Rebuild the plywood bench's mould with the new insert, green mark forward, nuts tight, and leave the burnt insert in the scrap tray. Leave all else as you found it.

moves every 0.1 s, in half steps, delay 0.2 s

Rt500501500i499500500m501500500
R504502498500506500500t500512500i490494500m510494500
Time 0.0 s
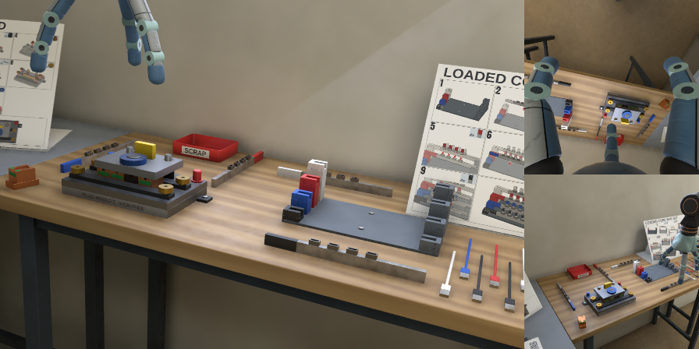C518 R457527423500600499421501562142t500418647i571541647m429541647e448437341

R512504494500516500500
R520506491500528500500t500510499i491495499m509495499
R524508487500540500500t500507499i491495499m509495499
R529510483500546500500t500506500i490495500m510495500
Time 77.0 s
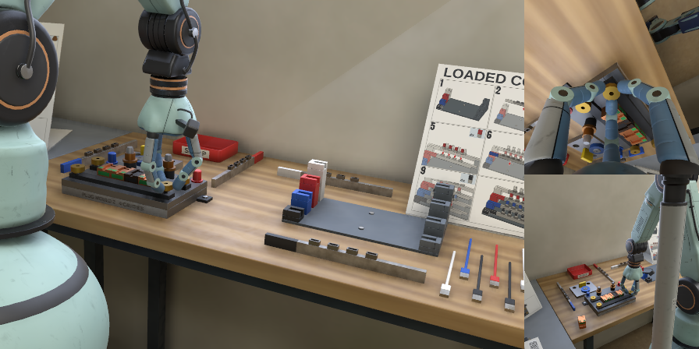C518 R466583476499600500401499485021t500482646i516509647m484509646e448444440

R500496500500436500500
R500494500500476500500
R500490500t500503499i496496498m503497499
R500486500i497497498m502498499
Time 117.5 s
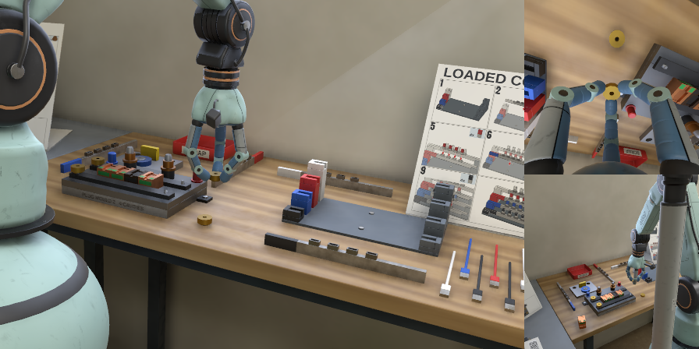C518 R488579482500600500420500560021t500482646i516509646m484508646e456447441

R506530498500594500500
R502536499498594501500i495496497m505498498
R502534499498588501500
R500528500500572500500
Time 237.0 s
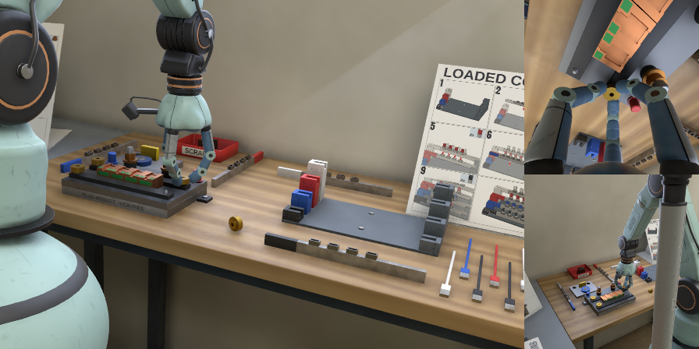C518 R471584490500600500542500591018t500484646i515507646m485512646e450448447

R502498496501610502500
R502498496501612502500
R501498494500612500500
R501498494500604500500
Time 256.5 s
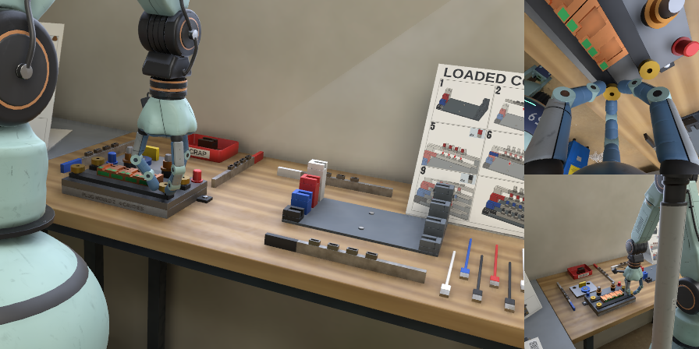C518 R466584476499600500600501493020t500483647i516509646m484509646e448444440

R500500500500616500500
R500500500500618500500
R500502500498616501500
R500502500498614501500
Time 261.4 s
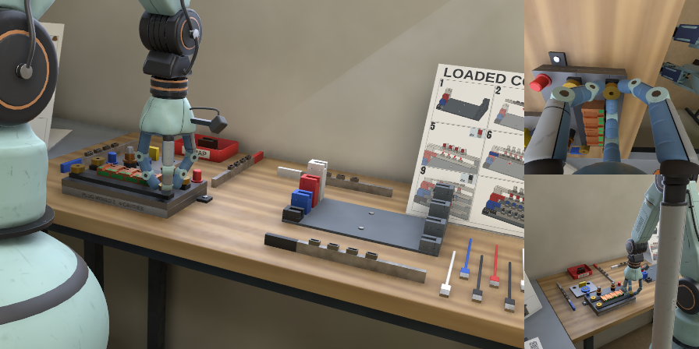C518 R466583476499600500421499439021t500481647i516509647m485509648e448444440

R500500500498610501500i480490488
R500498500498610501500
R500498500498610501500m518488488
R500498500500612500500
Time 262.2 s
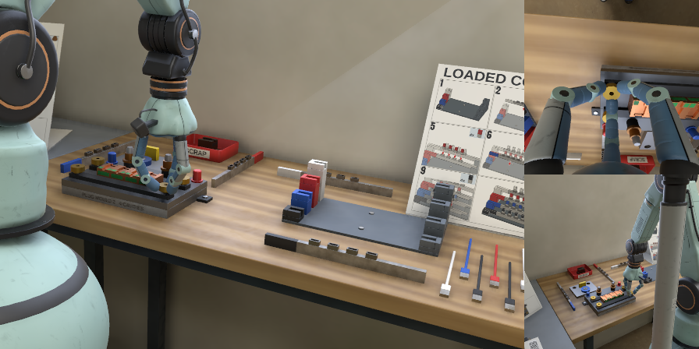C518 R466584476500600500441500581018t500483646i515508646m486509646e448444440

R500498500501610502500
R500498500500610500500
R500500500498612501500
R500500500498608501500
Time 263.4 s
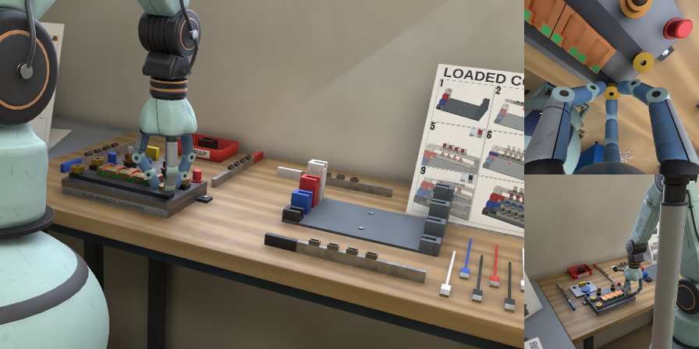C518 R466584476500600500596500471018t500483646i515509646m485508646e448444440

R500498500501610502500
R500498500498610501500
R500500500498612501500
R500500500500602500500t500515493i481489489
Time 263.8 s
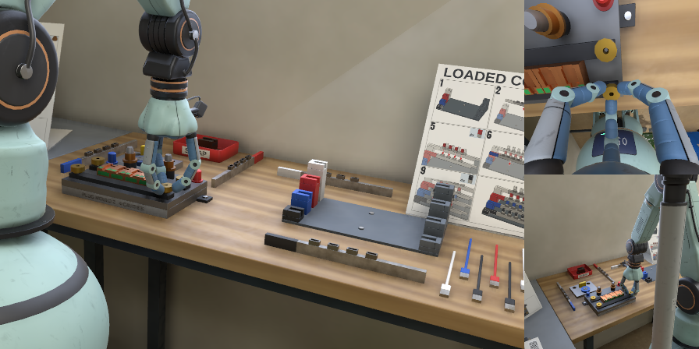C518 R466584476499600500543501410018t500483646i514509646m485508646e448444440

R500498500500564500500
R500498500500524500500
hold
hold
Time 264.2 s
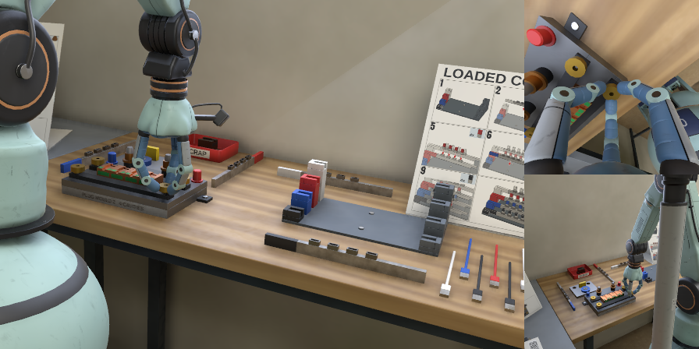C518 R466584476499600500476500403018t500483646i514509646m485508646e448444440

R500496500499496498500t500512495i485492492m515491491
R500492500501484497500t500504499i495497498m505497498
R500486500502446499500t500499500i501500500m499501500
R500484500500406500500t500497500i503501500m498502500
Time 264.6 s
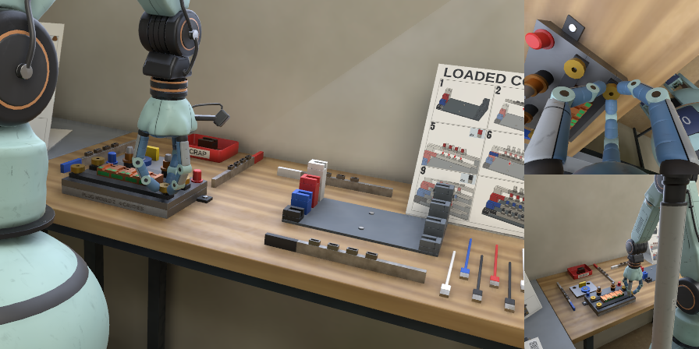C518 R466584476500600500476500403019t500482646i514509646m485508646e448444440

R500488500499386498500t500496499i503501499m498502499
R498498501499382498500i504502500m497502500
R500500500499380498500t500498500
R500500500500382500500
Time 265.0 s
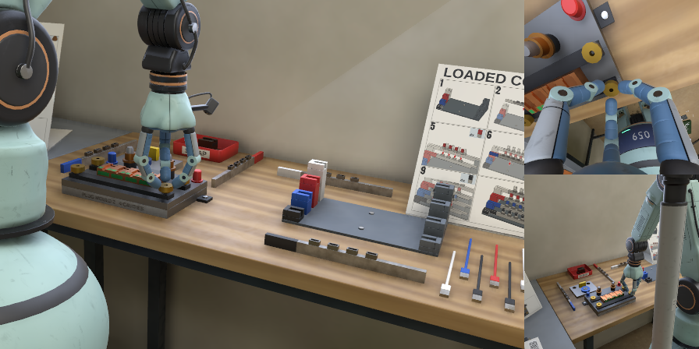C518 R466581476501600500534500406024t500480646i516510646m482510647e447443438

R500500500500380500500m499501500
R500500500499384498500i501500500
R500500500499382498500
R500500500500382500500
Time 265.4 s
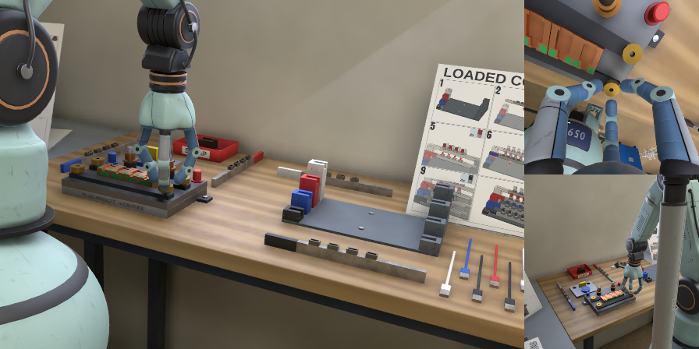C518 R466581476500600501595500468029t500477646i519511646m480511647e447443438

R500500500500384500500
R500500500499382498500
R500500500499384498500
R500500500499384498500
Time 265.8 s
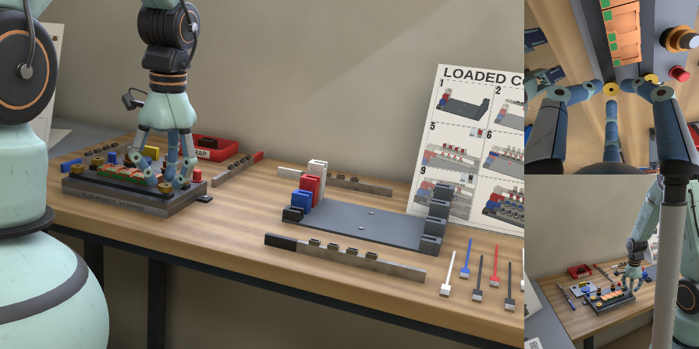C518 R466581476500600501585499553030t500477646i520511646m480511647e447443438

R500500500499380498500
R500500500499382498500
R500500500499382498500
R500500500499382498500
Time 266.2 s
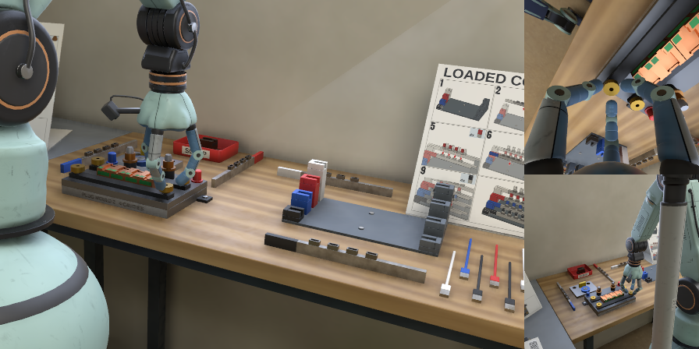C518 R466581476501600501513499599030t500477646i520511646m480512647e447443438

R500500500499382498500
R500500500500384500500
R500500500500382500500
R500500500499382498500
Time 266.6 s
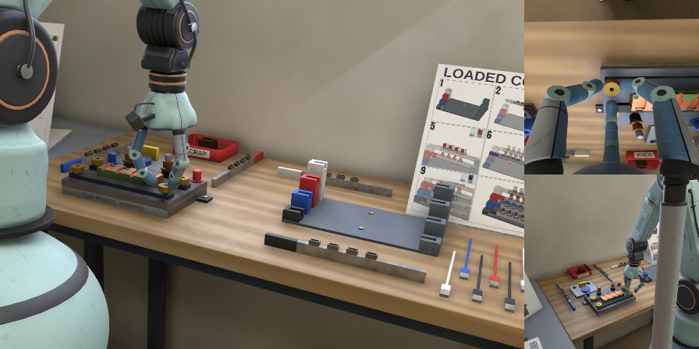C518 R466581476501600501431500573030t500477646i520511646m480512647e446443438

R500504500499382498500
R500506500499382498500
R500510500499384498500
R500514500499390498500
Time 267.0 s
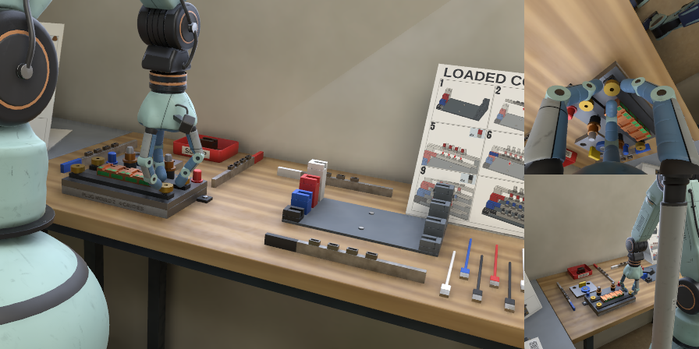C518 R466582476500600500400500492030t500477646i520511646m480512647e447443438

R500510500500432500500
hold
hold
R500500500500500500500
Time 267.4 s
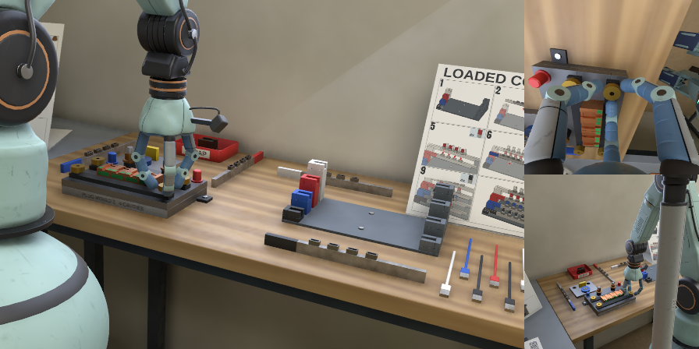C518 R466584477500600500431500427030t500477646i520511646m480512647e448444440

R500500500
hold
Rt500504500i496498500m504498500
R500500500500502500500
R499500498500504500500t500505500i496498500m504498500
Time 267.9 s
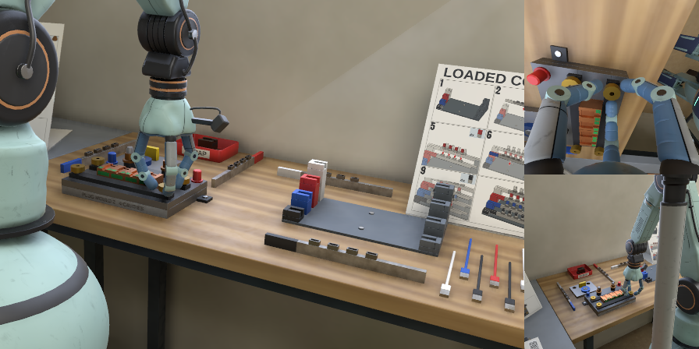C518 R466584476500600500432500426030t500477646i520511646m480511647e448444440

R499500498500510500500t500505500i496498500m505497500
R500500500500518500500t500499500i498499500
R500500500500544500500t500504498i495497498m505497498
R500500500500574500500t500510495i487493493m512493493
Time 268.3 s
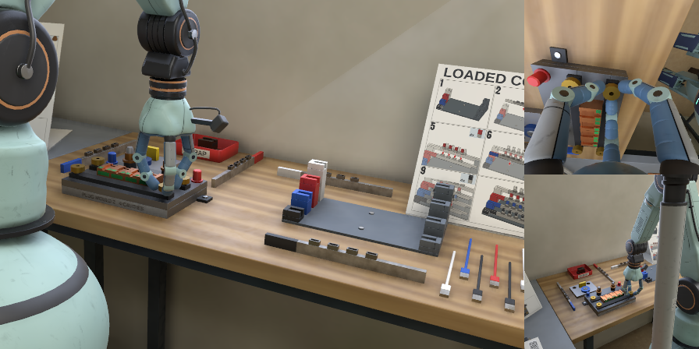C518 R466584476500600500430500429022t500481647i516509647m484510647e448444440

R502500499500598500500t500515493i482491490m517489489
R502500499501612502500t500516492i481490488m518488488
R500500500501618502500i481490488m519488487
R500500500500620500500
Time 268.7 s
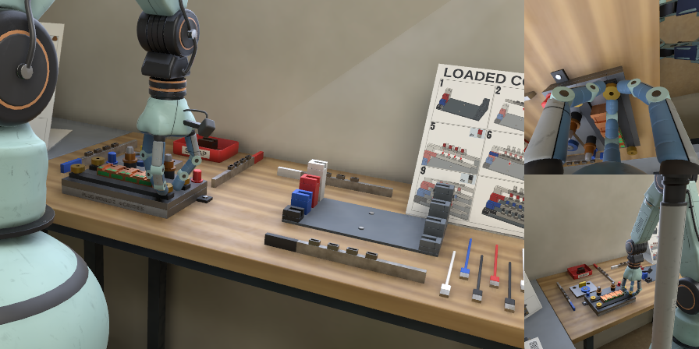C518 R466584476501600500404501472019t500482646i515508646m485509647e448444440

R500500500500620500500
R500500500501618502500
R500498500501620502500
R500498500501618502500
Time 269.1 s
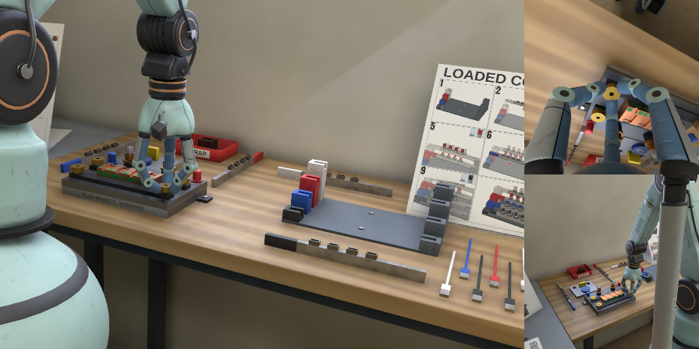C518 R466584476501600500418501557018t500483646i515508646m485509646e448444440

R500500500501618502500
R500500500501618502500m518487489
R500498500500618500500
R500500500500620500500
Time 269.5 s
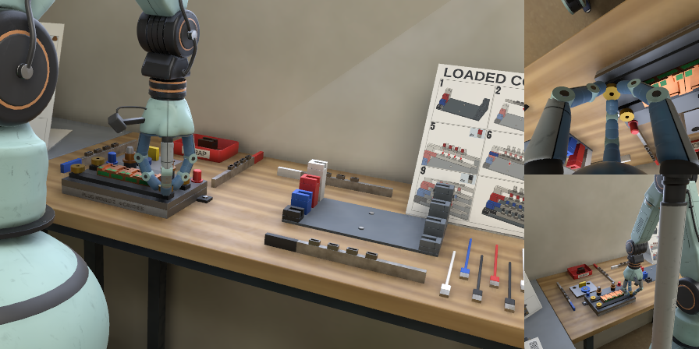C518 R466584476500600500493500600018t500483646i515508646m485509646e448444440

R502500499501620502500
R502498499501618502500
R500500500501620502500
R500500500501618502500
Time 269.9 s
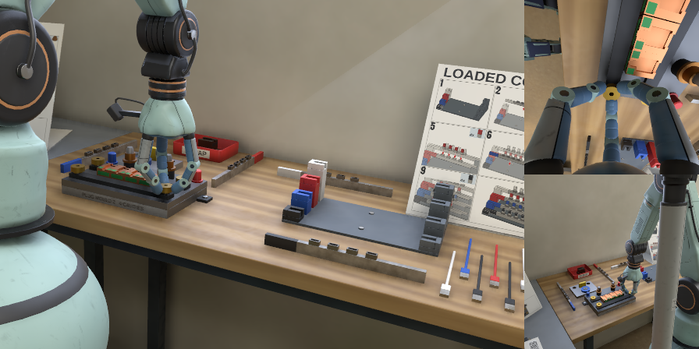C518 R466584476501600500573499568019t500483646i515508646m485509646e448444440

R500500500501620502500
R500500500500620500500
R500500500500618500500
R500500500500618500500
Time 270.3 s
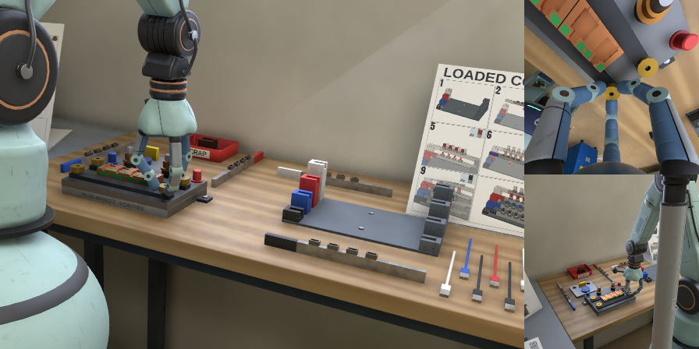C518 R466584476500600500599500485018t500483646i515508646m485509646e448444440

R500500500501620502500
R500500500501618502500
R500500500500618500500
R500500500500610500500
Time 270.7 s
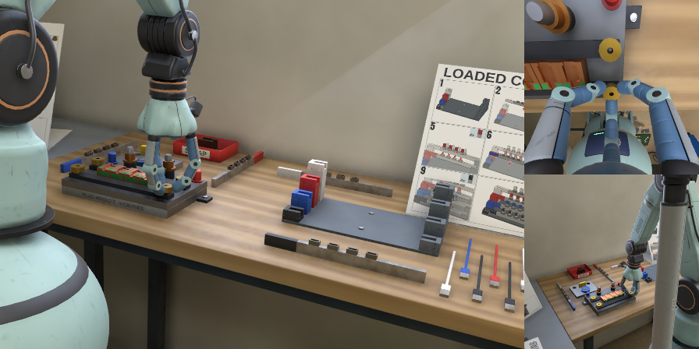C518 R466584476500600500550500413018t500483646i515508646m485509646e448444440

R500500500500570500500
R500500500500526500500
hold
hold
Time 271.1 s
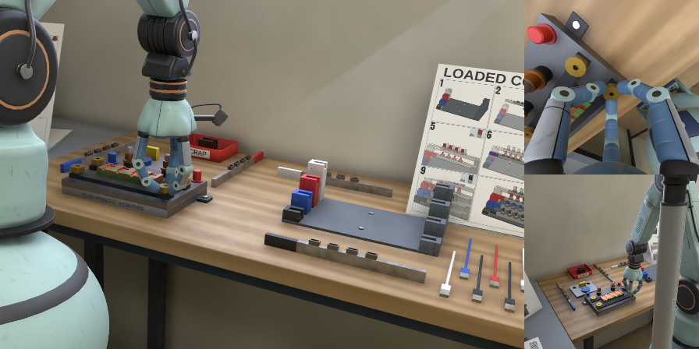C518 R466584476500600500479500402018t500483646i515508646m485509646e448444440

R500496500500494500500t500512494i486493492m514490491
R500492500500484500500t500504499i495497498m505497498
R500486500500446500500t500499500i501500500m499501500
R500484500499406498500t500497500i503501500m498502500
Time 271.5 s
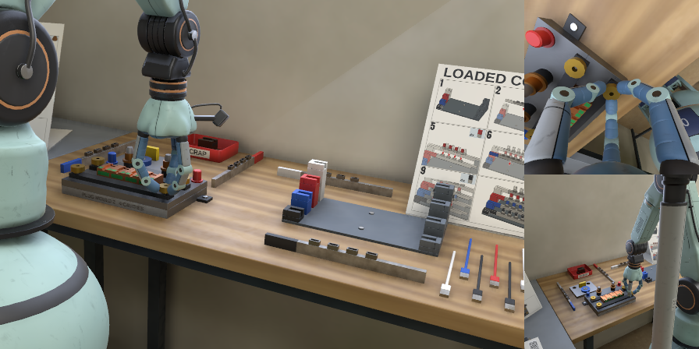C518 R466584476500600500478500402019t500483646i515509646m485508646e448444440

R499488498499386498500t500497499i503501499m498502499
R500498500500382500500t500497500m497502500
R500500500500380500500t500498500i502501500
R500500500500380500500i502501501
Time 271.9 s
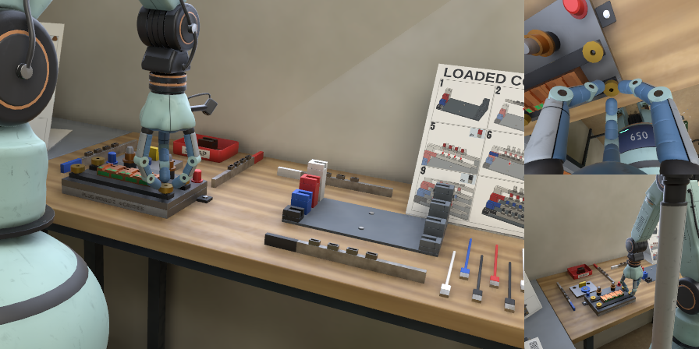C518 R466582476501600500537500407024t500480646i517510646m483510646e447443438

R500500500499382498500t500499500
R500500500499384498500i501501501
R500500500500384500500
R500500500500384500500
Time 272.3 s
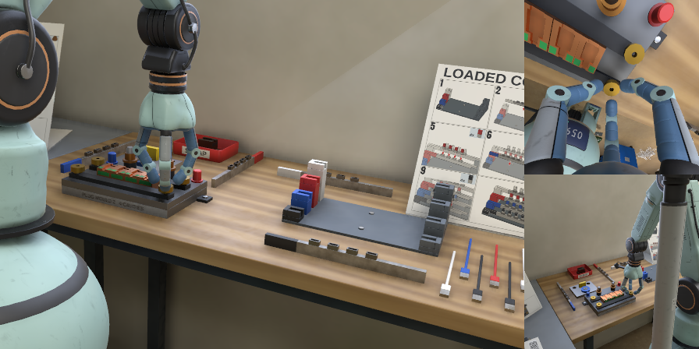C518 R466582476501600500596499471028t500478646i519511646m481511646e447443438

R500500500500382500500
R500500500499380498500
R500500500499382498500
R500500500500384500500
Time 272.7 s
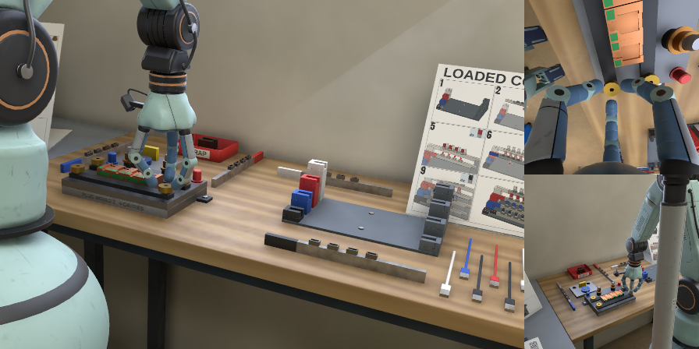C518 R466582476500600500584500555029t500478646i520511647m481511646e447443438

R500500500500384500500
R500500500499384498500
R500500500499382498500
R500500500499382498500
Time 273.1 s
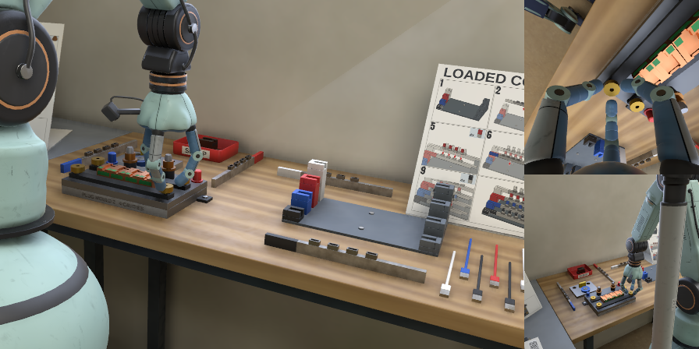C518 R466582476500600501510499599029t500478646i520511647m481511646e447443438

R500500500499382498500
R500500500500380500500
R500500500500382500500
R500500500499384498500
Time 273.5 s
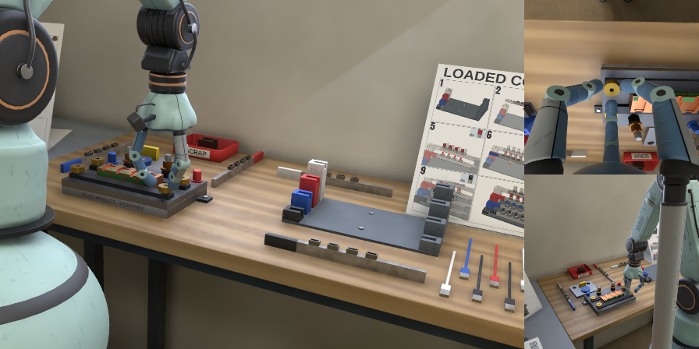C518 R466582476501600500429500570029t500478646i520511647m481511646e447443438

R500504500499382498500
R500506500499380498500
R500510500500384500500
R500514500500390500500
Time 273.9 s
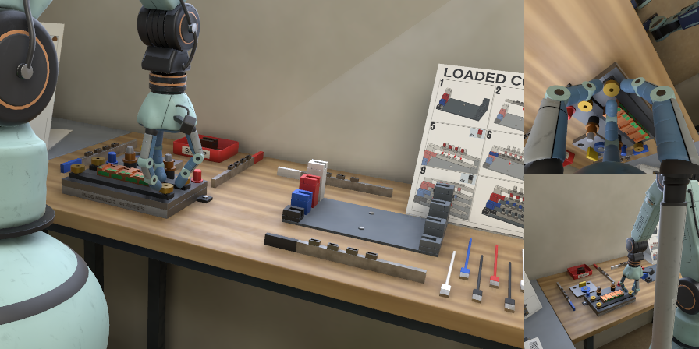C518 R466582476500600500401500489029t500478646i520511647m481511646e447443438

R500510500500432500500
R500502500500476500500
hold
hold
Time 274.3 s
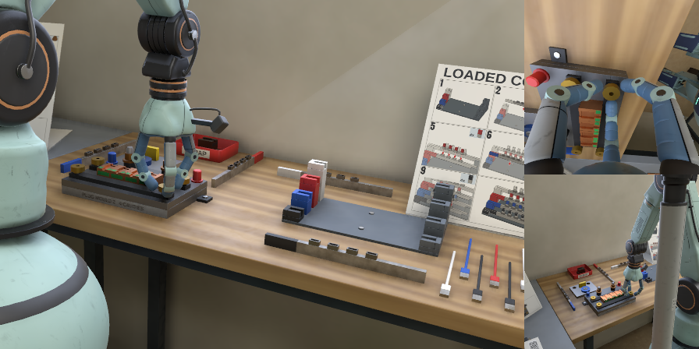C518 R466584476500600500433500426029t500478646i520511647m481511646e448444440

R500500500500502500500t500504500i496497500m504498500
R500500500500506500500
R500500500500510500500t500504501i495497500m504498500
R500500500500518500500t500499501i495497500m504497500
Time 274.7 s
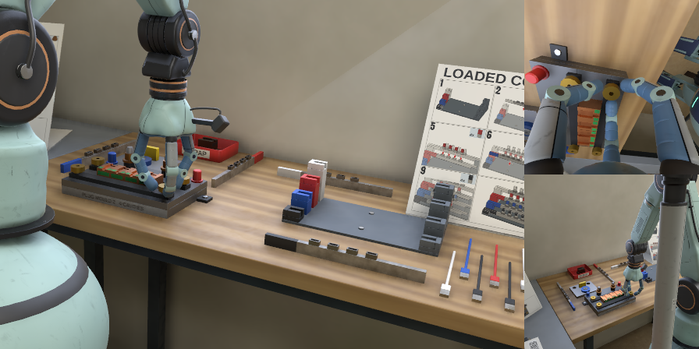C518 R466584476500600500434500425027t500479646i519511647m481511647e448444440

R500500500500544500500t500502499i496498498m504497498
R500500500500574500500t500509496i488494494m511493494
R501500502500594500500t500515493i482491489m518489489
R501500502500604500500t500516492i480490488m520488488
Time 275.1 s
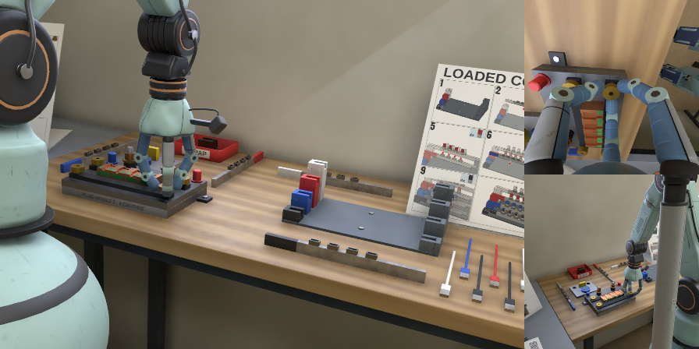C518 R466584476500600500422500438022t500480647i516508647m484510647e448444440

R500500500500610500500i480490488m519488488
R500500500501610502500
R500498500501612502500
R500498500500610500500m518487488
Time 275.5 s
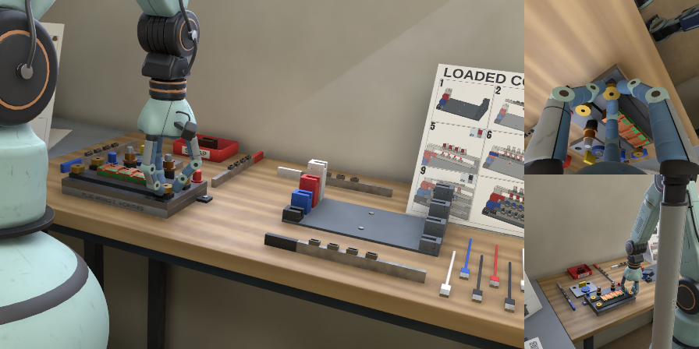C518 R466584476500600500400500508019t500483646i515508646m485509646e448444440

R500500500500610500500
R500498500500608500500
R502498499501610502500
R502498499501610502500
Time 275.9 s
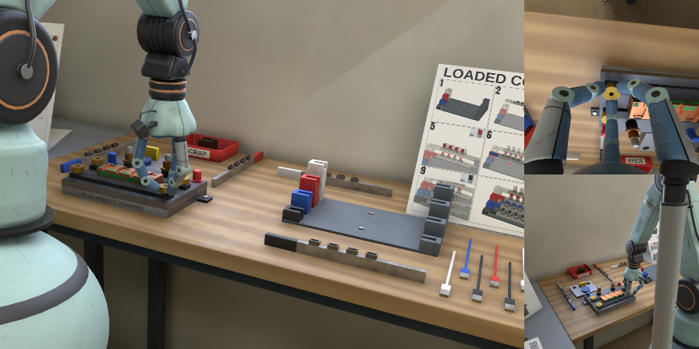C518 R466584476500600500440500580019t500483646i515508646m485509646e448444440

R500498500500610500500
R500498500500612500500
R502498499501610502500
R502498499501610502500
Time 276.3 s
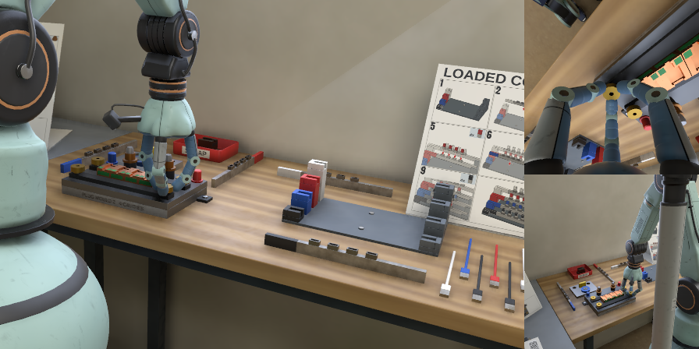C518 R466584476500600500518500598019t500483646i515508646m485509646e448444440

R500498500500610500500
R500498500500610500500
R502498499501612502500
R500498500501610502500
